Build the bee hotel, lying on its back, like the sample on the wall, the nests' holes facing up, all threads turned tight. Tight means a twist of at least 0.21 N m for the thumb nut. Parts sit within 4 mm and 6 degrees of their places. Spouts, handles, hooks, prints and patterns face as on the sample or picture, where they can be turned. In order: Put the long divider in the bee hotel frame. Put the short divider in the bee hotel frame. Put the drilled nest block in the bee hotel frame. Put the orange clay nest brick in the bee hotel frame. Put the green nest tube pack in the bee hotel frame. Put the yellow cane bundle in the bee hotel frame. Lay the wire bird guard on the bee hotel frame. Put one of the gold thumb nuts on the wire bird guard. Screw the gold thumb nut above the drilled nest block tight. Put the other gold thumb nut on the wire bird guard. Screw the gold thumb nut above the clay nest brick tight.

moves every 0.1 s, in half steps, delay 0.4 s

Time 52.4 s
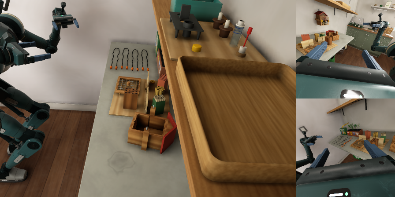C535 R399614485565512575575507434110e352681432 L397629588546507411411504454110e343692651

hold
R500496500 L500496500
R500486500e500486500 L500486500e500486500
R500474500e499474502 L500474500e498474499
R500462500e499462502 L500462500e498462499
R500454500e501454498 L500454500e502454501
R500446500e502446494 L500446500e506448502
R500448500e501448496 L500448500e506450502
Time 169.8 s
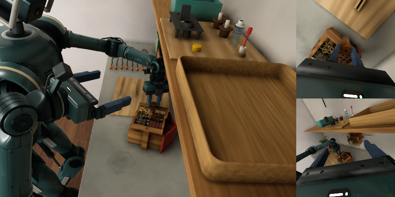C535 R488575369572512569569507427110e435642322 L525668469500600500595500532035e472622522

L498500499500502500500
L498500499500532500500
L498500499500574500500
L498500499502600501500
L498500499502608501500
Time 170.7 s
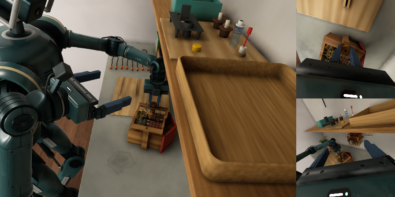C535 R488575370572512569569507428110e435642322 L525668469500600500598500479027e473620522

L498500499502608501500
L498500499502608501500
L498500499500608500500
L498500499500608500500
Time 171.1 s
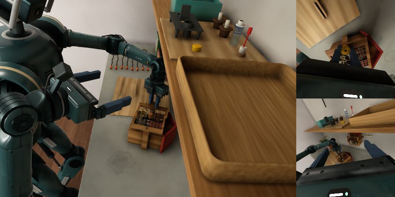C535 R488575370572512569569507428110e435642322 L525668469500600500554500416027e473618523

L500500500502608501500
L500500500502606501500
L500500500501606498500
L500500500500608500500
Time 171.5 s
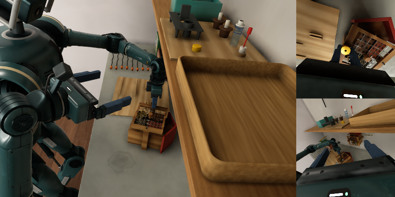C535 R488575370572512569569507428110e435642322 L525668469500600500479500402027e473616524

L500500500502608501500
L500500500503606500500
L500500500501606498500
L500500500500608500500
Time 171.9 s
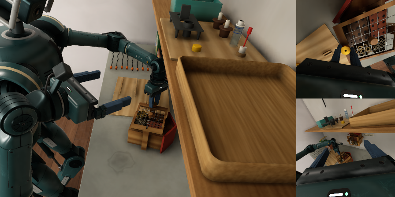C535 R488575369572512569569507428110e435642322 L525668469500600499416500446027e473615524

L500500500500608500500
L500500500500606500500
L500500500502606501500
L500500500503606500500
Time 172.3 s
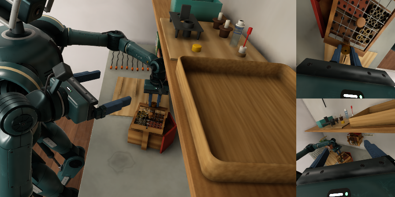C535 R488575369572512569569507428110e435642322 L525668469500600500402500521027e473613524

L500500500501606498500
L500500500500608500500
L500500500502608501500
L500500500503606500500
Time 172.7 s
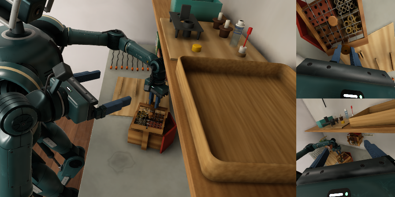C535 R487575370572512569569507428110e435642322 L525668469500600500446500584027e473612524

L500500500502576501500
L500500500500534500500
hold
hold
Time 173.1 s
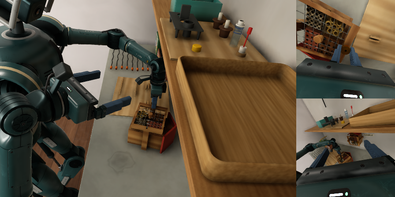C535 R488575370572512569569507428110e435642322 L525668469500600500512500599027e473611524

L500498500500500500510
L500498500500500500509
hold
hold
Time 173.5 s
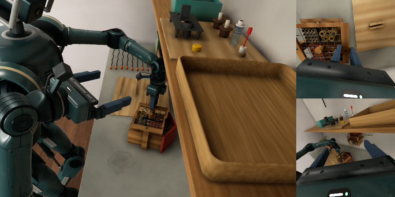C535 R488575369572512569569507428110e435642322 L525668469500600500545500589027e473611524

L500502500500486500500
L500500500500448500500
L500500500500412500500
L500500500500396500500
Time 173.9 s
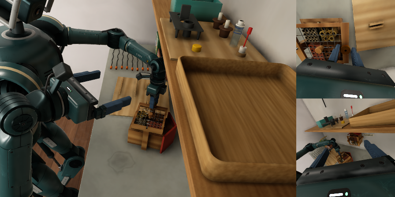C535 R487575369572512569569507428110e435642322 L525668469500600500545500589036e473611524

L500500500498392499500
L500500500498394499500
L500500500500394500500
L500500500500394500500
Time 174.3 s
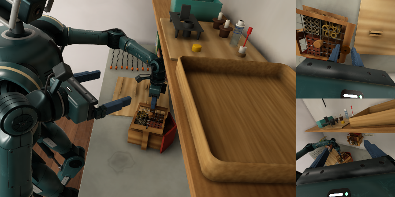C535 R488575369572512569569507428110e435642322 L525668469500600500502500600036e473612524

L500500500498392499500
L500500500498394499500
L500500500497394500500e500510500
L500500500499392502500
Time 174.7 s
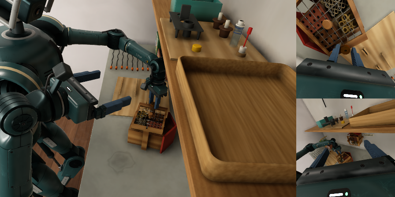C535 R488575370572512569569507428110e435642322 L525668469500600500430500572036e473612524

L500500500500392500500
L500498500500394500500
L500498500498394499500
L500500500498394499500
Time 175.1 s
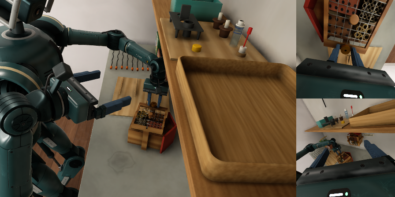C535 R488575369572512569569507428110e435642322 L525668469500600500400500502036e473614524

L500500500500394500500
L500500500500394500500
L500500500500394500500e498514496
L498500499498392499500
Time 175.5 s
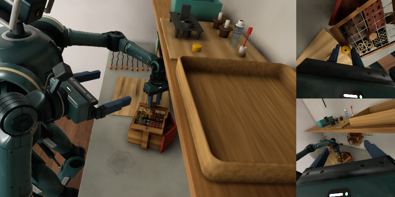C535 R488575369572512569569507428110e435642322 L525668469500600500428500430036e473615524

L500500500498392499500
L500500500500394500500
L500500500500394500500
L500500500500394500500
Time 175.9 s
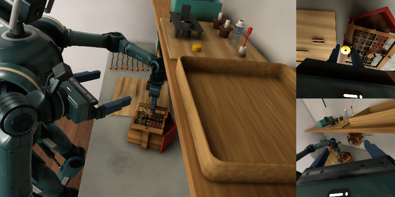C535 R488575369572512569569507428110e435642322 L525668469500600500488500401036e473617523

L500500500497394500500
L500500500498392499500
L500500500500392500500
L500498500500394500500
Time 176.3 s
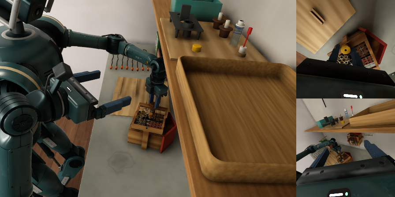C535 R488575369572512569569507427110e435642322 L525668469500600500570500428036e473619523

L500500500500406500500
L500500500500446500500
L500500500500482500500
hold
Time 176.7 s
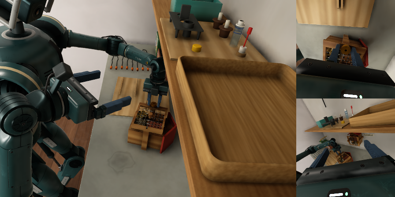C535 R488575370572512569569507428110e435642322 L525668469500600500600500499036e472621522

hold
L500500500500500500488
hold
hold
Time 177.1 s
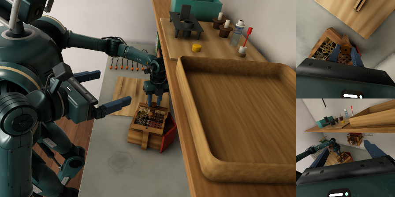C535 R488575369572512569569507428110e435642322 L525668469500600500595500532036e472622522

hold
L500500500500514500500
L500500500500554500496
L500500500500588500500
L500500500500604500500
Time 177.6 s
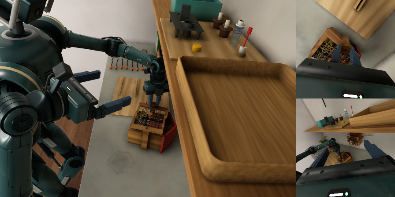C535 R488575369572512569569507428110e435642322 L525668469500600500595500532027e472622522

L500500500500606500500
L500500500502606501500
L500500500502606501500
L500500500502608501500
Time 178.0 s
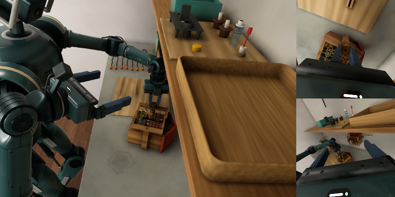C535 R488575370572512569569507428110e435642322 L525668469500600500599500488027e473620523

L500500500500608500500
L500500500500606500500
L500500500503606500500
L500500500503606500500
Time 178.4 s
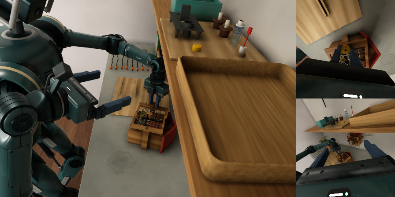C535 R487575370572512569569507428110e435642322 L525668469500600500562500422027e473618523

L500500500502608501500
L500500500502608501500
L500500500500608500500
L500500500500606500500
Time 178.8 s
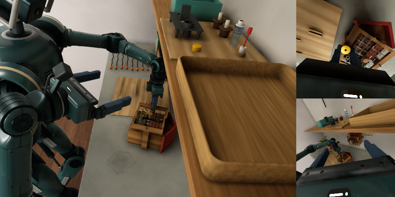C535 R488575370572512569569507428110e435642322 L525668469500600500498500400027e473616523

L500500500500606500500
L500500500501608498500
L500500500501608498500
L500500500503606500500
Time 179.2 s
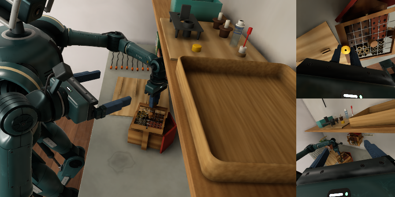C535 R488575369572512569569507428110e435642322 L525668469500600500421500438027e473614524

L500500500502606501500
L500500500502606501500
L500500500500608500500
L500500500500608500500
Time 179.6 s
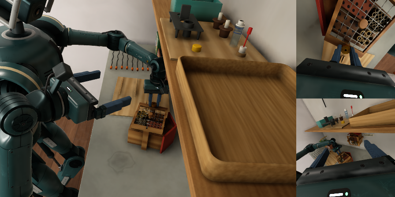C535 R488575369572512569569507428110e435642322 L525668469500600500400500502027e473614524

L500500500502608501500
L500500500503606500500
L500500500501606498500
L500500500502608501500
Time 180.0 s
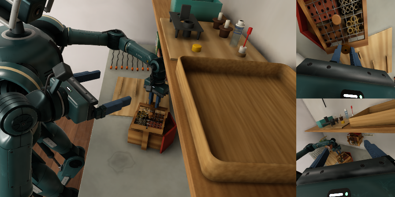C535 R488575369572512569569507428110e435642322 L525668469500600500438500579027e473612524

L500500500502594501500
L500500500500554500500
hold
hold
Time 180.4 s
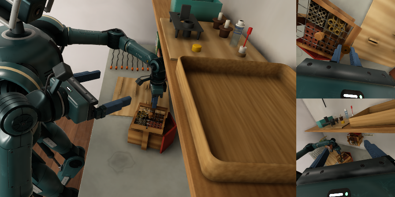C535 R488575369572512569569507428110e435642322 L525668469500600500512500599027e473611524

L500500500500500500510
L500500500500500500509
hold
hold
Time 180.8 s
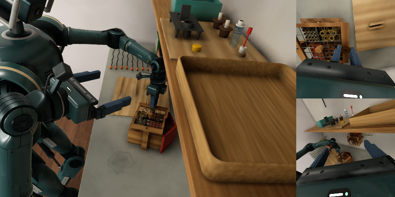C535 R488575369572512569569507428110e435642322 L525668469500600500544500590027e473611524

hold
L500500500500468500500
L500500500500426500500
L500500500500400500500
L500500500500394500500
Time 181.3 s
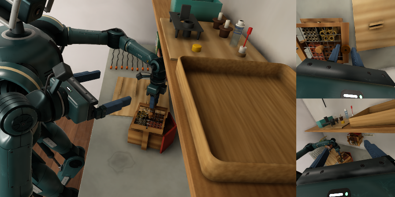C535 R488575369572512569569507428110e435642322 L525668469500600500544500590036e473611524

L500500500498394499500
L500500500498394499500
L500500500500394500500
L500500500500394500500
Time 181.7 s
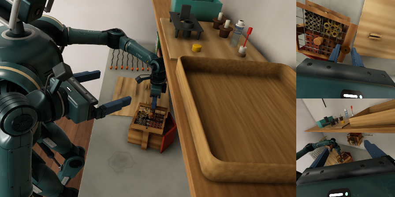C535 R488575369572512569569507428110e435642322 L525668469500600500491500600036e474611524

L500500500498394499500
L500500500498392499500e496516502
L500500500500394500500
L500502500499394502500
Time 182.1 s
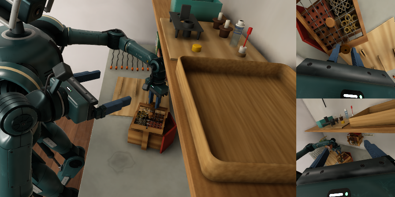C535 R488575370572512569569507428110e435642322 L525668469500600500424500565036e473612524

L500500500498394499500
L500500500498392499500
L500500500500392500500
L500500500500392500500
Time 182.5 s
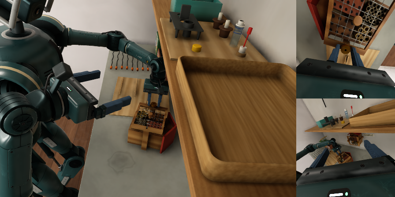C535 R487575370572512569569507428110e435642322 L525668469500600500400500502036e473614524

L498500499500394500500
L500500500498394499500
L500500500498394499500
L500500500500394500500
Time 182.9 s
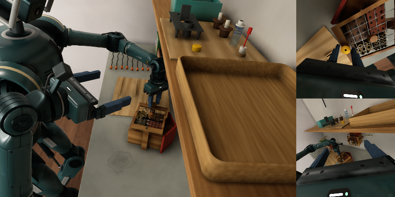C535 R487575370572512569569507428110e435642322 L525668469500600500428500430036e473616523

L500500500500394500500
L500500500498392499500
L500500500498394499500
L500500500499394502500
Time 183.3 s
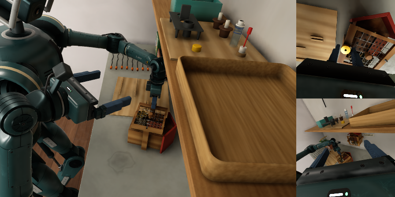C535 R488575370572512569569507428110e435642322 L525668469500600500508500400036e473618523

L500502500499394502500
L500502500500394500500
L500500500500394500500
L498500499500394500500
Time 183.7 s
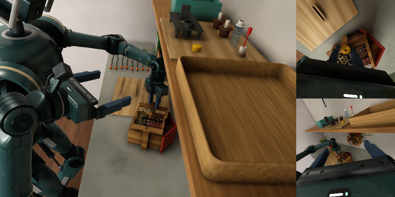C535 R487575370572512569569507428110e435642322 L525668469500600500576500435036e473619523

L500500500500424500500
L500500500500466500500
hold
hold
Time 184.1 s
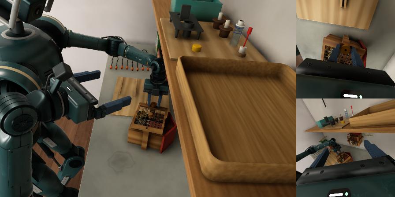C535 R487575370572512569569507428110e435642322 L525668469500600500600500498036e472621522

L500500500500500500488
hold
hold
hold
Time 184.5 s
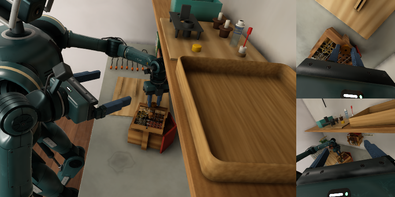C535 R488575369572512569569507427110e435642322 L525668469500600500595500532036e472622522

L500500500500502500500
L500500500500532500496
L500500500500574500500
L500500500500600500500
L500500500500606500500
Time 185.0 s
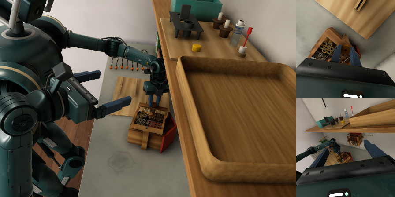C535 R488575369572512569569507428110e435642322 L525668469500600500595500532027e472622522

L500500500500606500500
L500500500500606500500
L500500500500606500500
L500500500503606500500
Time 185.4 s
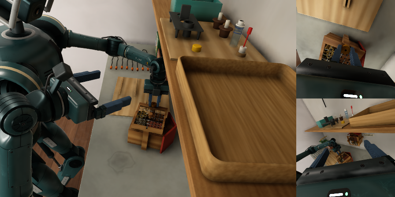C535 R487575369572512569569507428110e435642322 L525668469500600500599500488027e472621522

L500500500503608500500
L500500500500608500500
L500500500500606500500
L500500500502606501500
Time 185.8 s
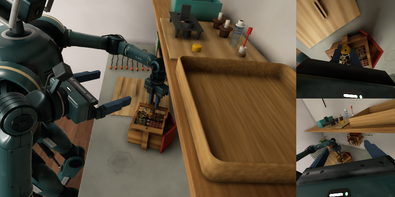C535 R487575369572512569569507428110e435642322 L525668469500600499562500422027e473619523

L500500500502606501500
L500500500501608498500
L500500500501608498500
L500500500503606500500
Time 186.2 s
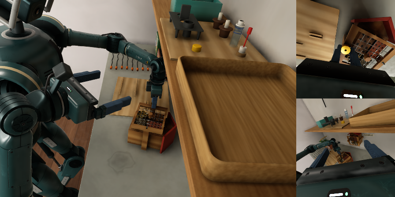C535 R488575370572512569569507428110e435642322 L525668469500600499479500402027e473616523

L500500500502606501500
L500500500502608501500
L500500500500608500500
L500500500500606500500
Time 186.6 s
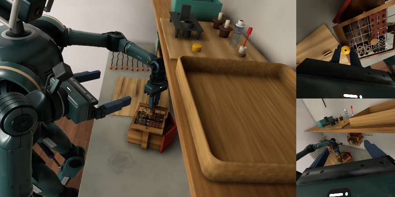C535 R488575370572512569569507428110e435642322 L525668469500600499421500438027e473615524

L500500500500606500500
L500500500501608498500
L500500500503606500500
L500500500502606501500
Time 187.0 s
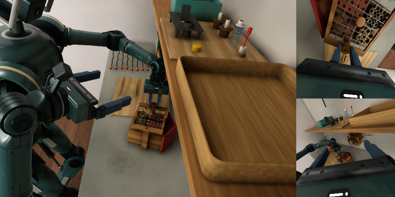C535 R488575369572512569569507428110e435642322 L525668469500600500401500512027e473613524

L500500500502608501500
L500500500502608501500
L500500500502606501500
L500500500501606498500
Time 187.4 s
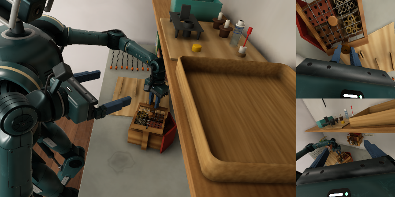C535 R488575369572512569569507428110e435642322 L525668469500600500438500578027e473612524

L500500500501576498500
L500500500500534500500
hold
hold
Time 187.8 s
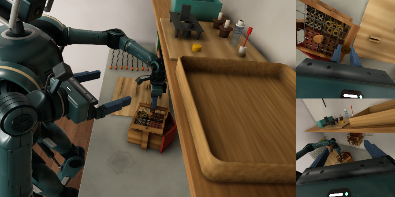C535 R488575369572512569569507428110e435642322 L525668469500600500512500599027e473611524

L500500500502500501510
L500500500502500501509
L500500500500498500500
L500500500500468500500
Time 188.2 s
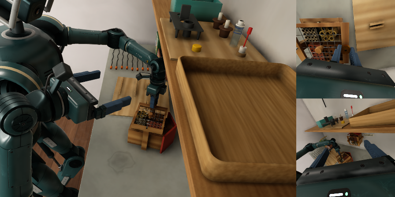C535 R487575369572512569569507428110e435642322 L525668469500600499544500590027e473611524

L500500500500426500500
L500500500498402499500
L500500500498394499500
L500500500498392499500
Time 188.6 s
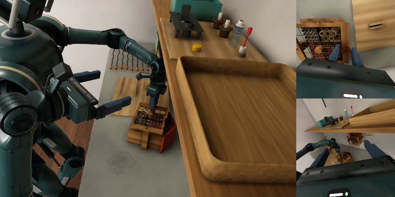C535 R488575369572512569569507428110e435642322 L525668469500600500542500591036e473611524

L500500500500394500500
L500500500499394502500
L500500500497394500500
L500500500498392499500
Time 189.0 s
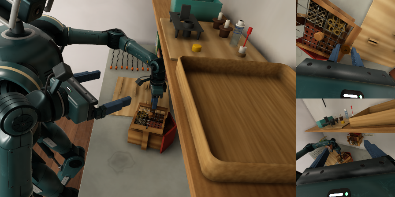C535 R487575370572512569569507428110e435642322 L525668469500600500472500596036e473612524

L500500500500394500500
L498500499500394500500
L500500500500394500500
L500500500498392499500e500512500
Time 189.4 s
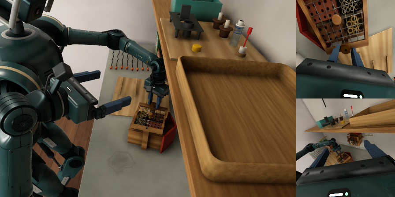C535 R488575369572512569569507428110e435642322 L525668469500600500413500549036e473613524

L500498500498392499500
L500498500500394500500
L500498500500394500500
L500502500498394499500
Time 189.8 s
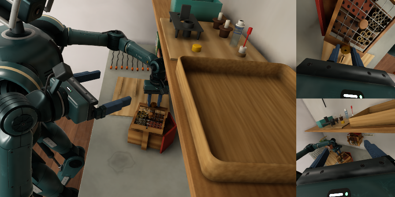C535 R487575369572512569569507427110e435642322 L525668469500600500404500473036e473614524

L500502500498392499500
L500500500499392502500
L500500500499394502500
L500500500500426500500
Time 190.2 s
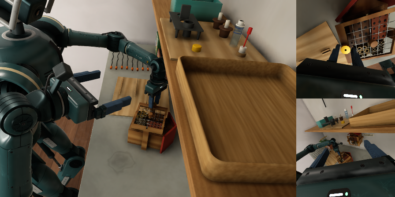C535 R488575369572512569569507428110e435642322 L525668469500600500443500418036e473615523

L500500500501468498500
hold
L500500500500500500500
L500500500500500500465
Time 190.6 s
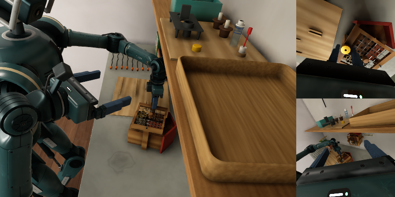C535 R488575369572512569569507428110e435642322 L525668469500600500518500402036e473617523

hold
hold
hold
hold
